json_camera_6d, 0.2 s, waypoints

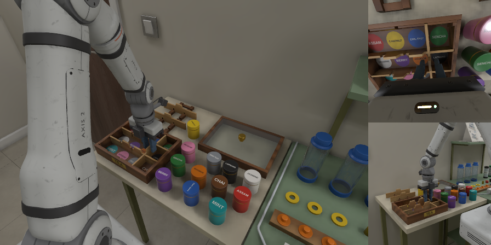R -122 86 817, 4 78 63, 81 34 -47, 24. Base. Camera 627, -5 -78 -63
{"arm": {"position": [-0.122, 0.086, 0.817], "rotation": [0.580, -0.529, 0.620, 0.814, 0.337, -0.474], "gripper": 0.024}, "base": [0.000, 0.000, 0.000]}

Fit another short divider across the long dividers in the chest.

{"arm": {"position": [-0.119, 0.054, 0.809], "rotation": [0.670, -0.486, 0.561, 0.741, 0.396, -0.542], "gripper": 0.024}, "base": [0.000, 0.000, 0.000]}
